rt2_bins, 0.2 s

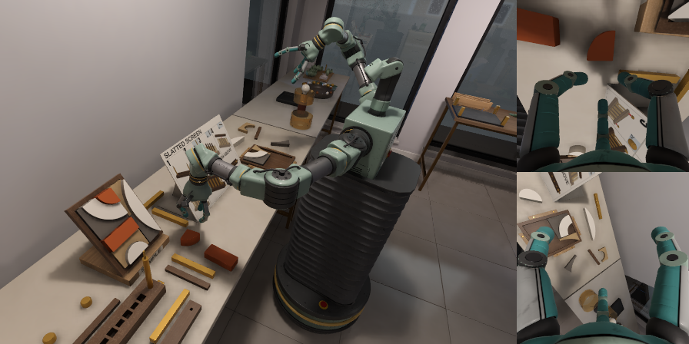R 457 -63 482, 60 23 -76, 69 -62 36, 142, tips 0 -82 147, 71 41 147, -71 41 147. L 412 599 99, 5 5 -100, 68 73 7, 51, tips 0 34 147, 29 -17 146, -28 -16 147. Base. Camera -120 1146 827, 40 -72 -57, -83 -54 11

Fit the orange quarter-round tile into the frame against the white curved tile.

0 128 128 128 128 128 128 0 128 128 128 128 128 128 128 128 128 125 146 113 122 134 100 164 128 128 128 128 128 128 128 128 128 128 128 128
